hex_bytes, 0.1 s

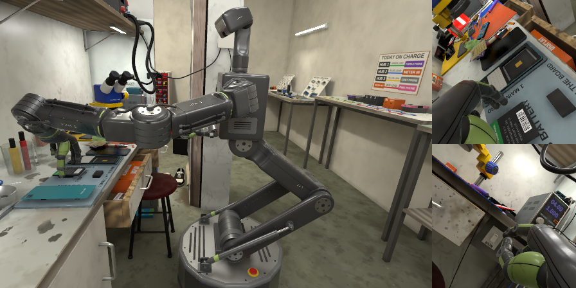R -194 434 1417, -70 70 -9, -70 -71 -9, 0, tips 33 78 95, 29 110 121, 6 40 64, -10 38 59, -22 38 54. L -442 313 684, -2 100 1, 11 1 -99, 75, tips 15 -3 125, 23 -92 126, 6 -95 126, -10 -40 66, -21 -39 60. Base. Camera 1071, 2 30 95, 100 -5 0

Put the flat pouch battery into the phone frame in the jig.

800800800800800800FFF8008008008008008008008008008008008008008008007FD8028278008008004128008008007FE814800800800800800800800800800800800800800
